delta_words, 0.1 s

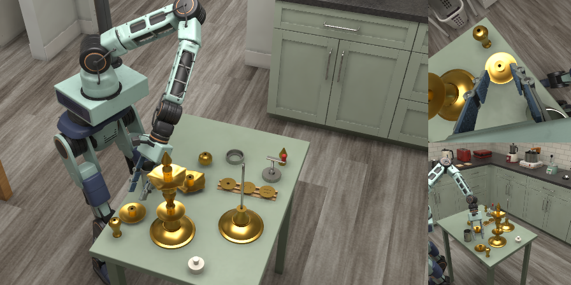R -255 1242 1207, -39 82 -42, -73 0 68, 47. Base. Camera 2132, 0 65 76, 100 1 0

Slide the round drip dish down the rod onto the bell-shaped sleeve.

R left 4 down 9 near 3 tipaway 0
